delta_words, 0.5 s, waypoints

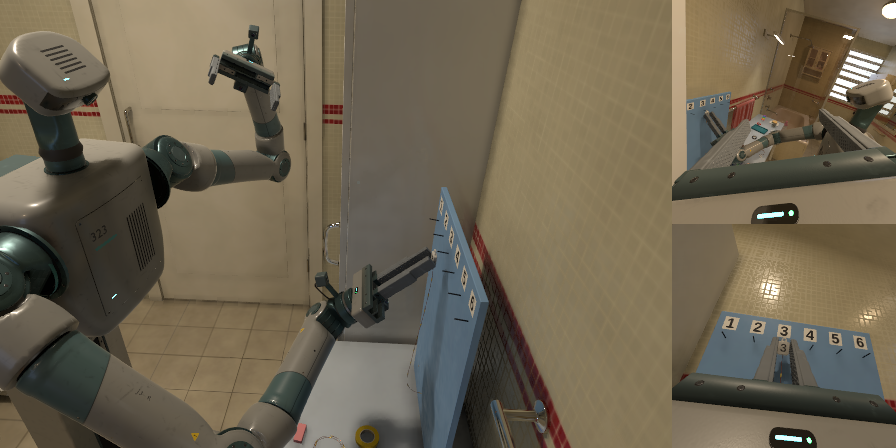R 178 487 677, 74 -67 -4, -6 0 -100, 21. L -193 250 958, 15 7 -99, -89 -43 -16, 128. Camera 952, 1 52 85, 100 -1 0

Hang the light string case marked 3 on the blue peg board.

R right 4 tipaway 0 close 7 L right 0 tipaway 0
